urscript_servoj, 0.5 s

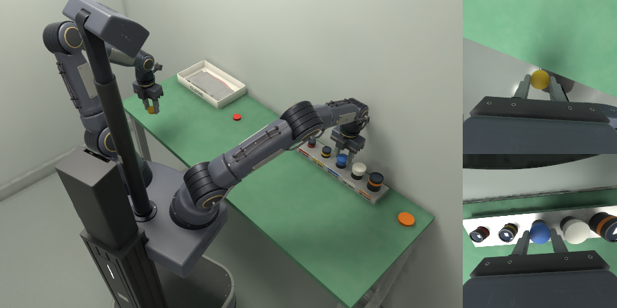R joints 33 42 10 65 -28 66 1, 527 -485 923, 1 0 -100, -30 -95 0, 43. L joints -10 8 -13 122 -24 51 13, 349 257 981, 0 1 -100, 0 -100 -1, 38. Torso joints 530. Base. Camera -549 -680 2002, 59 37 -72, 52 -86 -2
servoj([0.5791, 0.7413, 0.1799, 1.1376, -0.4806, 1.1436, 0.0217]) # right
rq_move(156) # right
servoj([-0.1752, 0.1461, -0.2224, 2.1243, -0.4180, 0.8984, 0.2222]) # left
rq_move(167) # left
set_torso([0.530])
set_base([0.000, 0.000, 0.0000])

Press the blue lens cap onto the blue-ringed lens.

servoj([0.5841, 0.7581, 0.1766, 1.1414, -0.4813, 1.1264, 0.0213]) # right
rq_move(179) # right
servoj([-0.1763, 0.1468, -0.2214, 2.1213, -0.4173, 0.9020, 0.2230]) # left
rq_move(189) # left
set_base([0.000, 0.000, 0.0003])
